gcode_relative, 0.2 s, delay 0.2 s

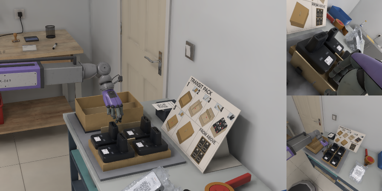R 718 -50 113, 0 1 -100, 20 -98 -1, 26, tips 15 27 122, 24 68 123, 6 68 123, -9 31 78, -19 32 70. Base. Camera 299 -1662 945, 30 87 -40, 95 -31 2

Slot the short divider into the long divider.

G91 G1 X-0.2 Y-0.4 Z-0.4
